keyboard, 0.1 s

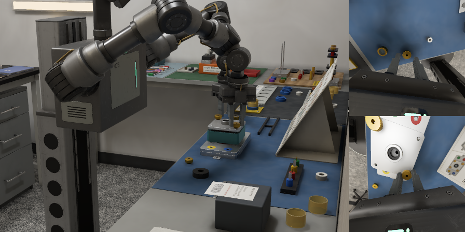R 202 462 1538, 0 100 0, 99 0 17, 25. L 200 522 1871, 0 100 -1, -76 0 -65, 35. Base. Camera 566, 0 28 96, 100 0 0

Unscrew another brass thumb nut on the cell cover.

R> q12 x4
